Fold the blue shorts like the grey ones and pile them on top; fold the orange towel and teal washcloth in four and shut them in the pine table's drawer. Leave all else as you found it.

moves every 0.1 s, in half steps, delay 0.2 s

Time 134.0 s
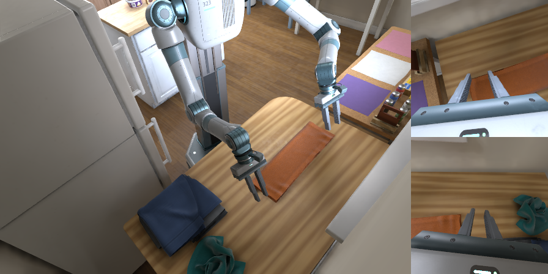C550 R524741366528584454414500448029e464712465 L618740450522591464415500447048e628683554

R393468438507524504492 L443454434493520496500
R393466438507524504500e483470445 L443454434492520498500
R393466438507524504494 L443452432492520498497
R396466437510524503500 L445452433490522497500
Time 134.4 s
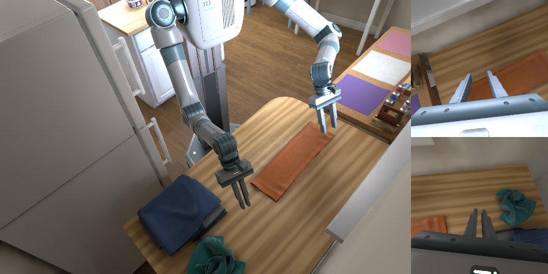C550 R507736355520587454408500460013e460708457 L609733439520589458409500457048e626682545

R397468439510522503495 L446454436491520495500
R411470448508520502500 L452462446493518496500
R430478462505516504500 L460468459495514496500
R456484478 L476480476496508499500
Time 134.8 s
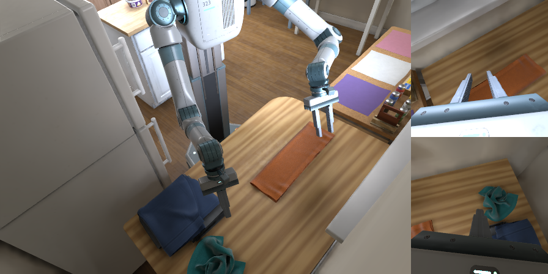C550 R492731346514589457404501471000e457704450 L601726429516587453406500467045e624682538

L488488490
hold
hold
R499498502
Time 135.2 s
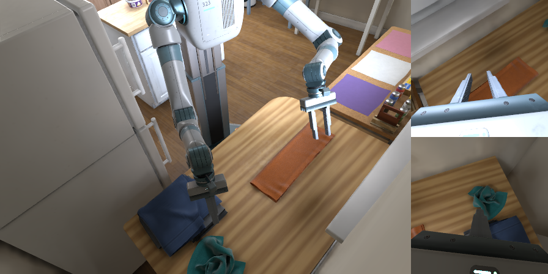C550 R483728340509590458403500478000e454700445 L596723423515585450404500473045e622681533

hold
hold
hold
R501498502
L501500502
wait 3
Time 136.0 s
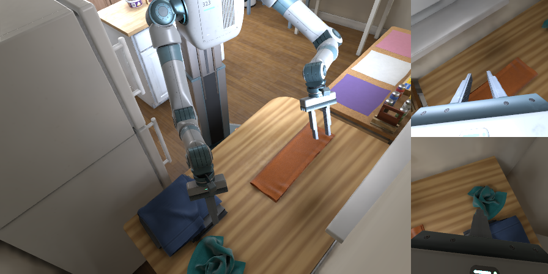C550 R483728340509590458402500478000e454700445 L596723423515585450404500473045e622681533

hold
R499506502e505506497 L499504504e501504496
R499518502e505518497 L499518504e501518496
R499536502e503536497 L499536502e501534496
R499552502e502548499 L499552502e499550498
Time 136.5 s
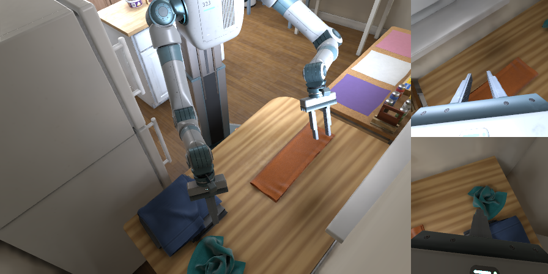C550 R483730340509590458402500478000e455701445 L596724424515585450404500473045e623682533

R499566502e502556501 L500566500e496560499
R499564502e502556501 L499564502e496560499
R499556502e501554498 L498558501e496558499
R499552502e501552498 L498554501e499556498
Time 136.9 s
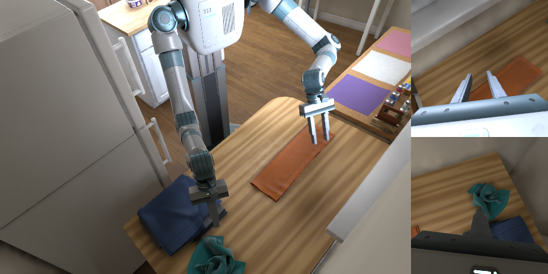C550 R483740341509590458402500478000e455710445 L596734423515585450404500473045e622691533

R499552502e501552496 L498552501e499554498
R499550502e503552497 L499550502e499554498
R499552502e503552497 L499552502e499554498
R499552502e503552497 L499552502e499554498
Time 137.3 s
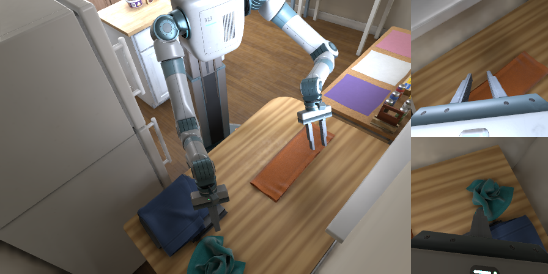C550 R483749341509590458402500478000e455719445 L596743423515585450404500473045e622700533

R499552502e503552497 L499552502e499554498
R499544502e502550494 L499544502e501552496
R499530502e502542492 L499530502e502542494
hold
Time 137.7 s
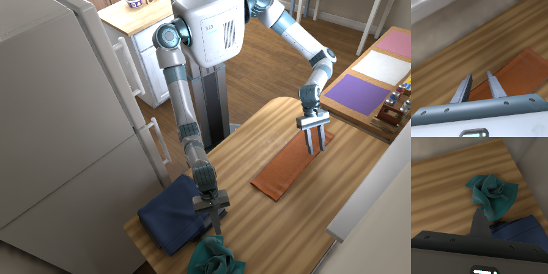C550 R483758341509590458402500478000e455728445 L596752423515585450404500473045e622709533

L499504502
hold
hold
R497522497
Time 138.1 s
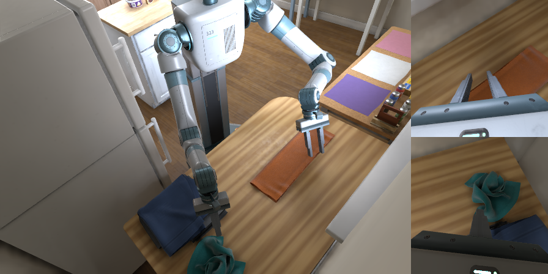C550 R483759340509590458402500478000e455732444 L596754423515585449404500473045e623712533

R496546493
R495562488
R495564488
R497554491
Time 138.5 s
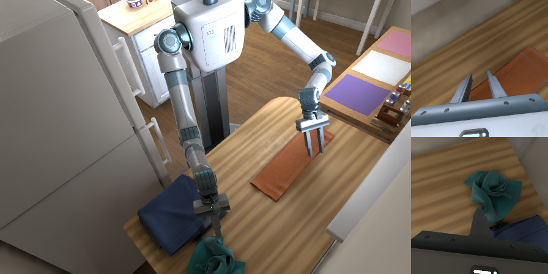C550 R483764340509590458402500478000e454732445 L596754424515585450404500473045e623712533

R497540495498500499500
R498524499
R501512504
R511506512
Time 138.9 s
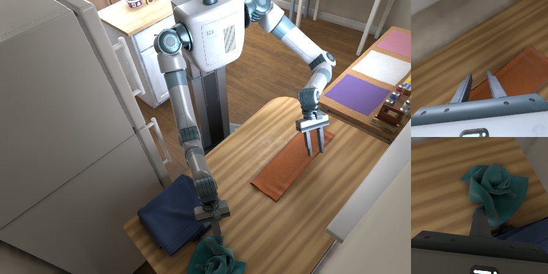C550 R482773338509590458402500478000e453733446 L596754423515585450404500473045e623712533

R525506520
R544506532
R560506543
R571506549
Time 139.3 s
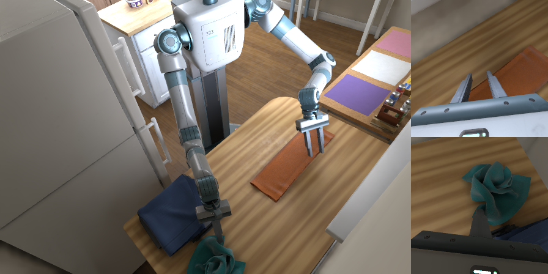C550 R485773340509590457402500478000e455734448 L596754424515585450404500473045e623712533

R577506549
R580504545501498498500
R584506540501496498500
R585506536501494498500
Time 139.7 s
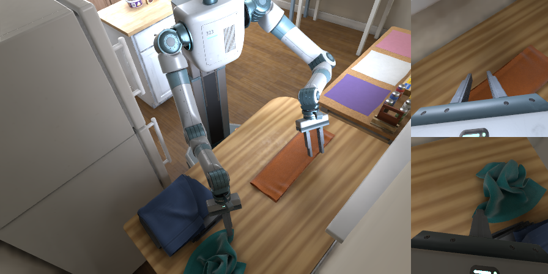C550 R495773346509590457402499478000e460736451 L596754424515585450404500473045e623712533

R586504533500492500500
R589504531500492500500
R589504529500492500500
R590506527501492498500
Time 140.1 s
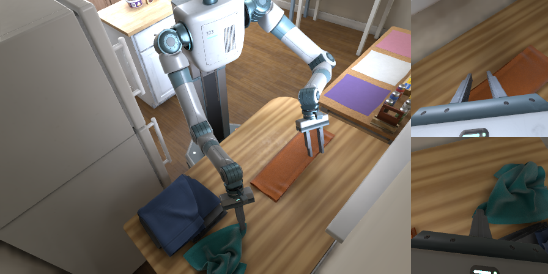C550 R511773352511589456403499474000e469736455 L596754424515585450404500473045e623712533

R588504527499492498500
R590504527
R588504527498494499500
R590504527498492499500
